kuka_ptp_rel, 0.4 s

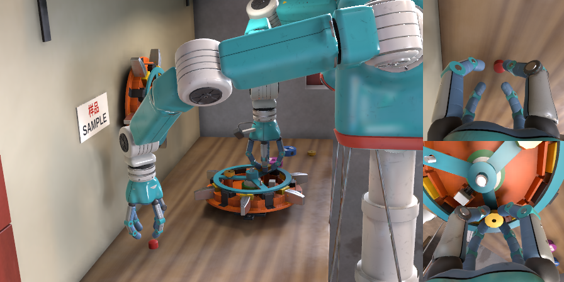R joints 83 39 -109 120 70 -58 -171, 310 -136 99, -1 0 -100, 7 -100 0, 24, tips 0 -16 123, 18 0 122, 0 21 122, -19 0 123. L joints 80 25 -111 57 -73 52 -75, 535 172 45, 0 -1 -100, -48 -88 1, 41, tips 0 27 123, 26 0 123, 0 -27 123, -27 0 123. Torso joints 574. Base. Camera 98 1233 592, 24 -93 -29, -97 -24 -5

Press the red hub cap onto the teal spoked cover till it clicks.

R: PTP_REL {A1 -3.24, A2 1.11, A3 3.53, A4 0.24, A5 -1.05, A6 -3.04, A7 23.34}
R: GRIP(6.8)
R: SET_thumb({thumb_x 0.0, thumb_y 8.8, thumb_z -5.3})
R: SET_index({index_x -11.3, index_y 0.0, index_z -6.7})
R: SET_middle({middle_x 0.0, middle_y -13.7, middle_z -8.0})
R: SET_ring({ring_x 13.0, ring_y 0.0, ring_z -9.4})
L: PTP_REL {A1 -0.96, A2 -0.29, A3 -0.84, A4 1.16, A5 -1.23, A6 -1.71, A7 1.74}
L: GRIP(35.3)
L: SET_thumb({thumb_x 0.0, thumb_y -4.0, thumb_z 0.2})
L: SET_index({index_x -4.5, index_y 0.0, index_z -0.1})
L: SET_middle({middle_x 0.0, middle_y 4.3, middle_z 0.0})
L: SET_ring({ring_x 3.9, ring_y 0.0, ring_z -0.1})
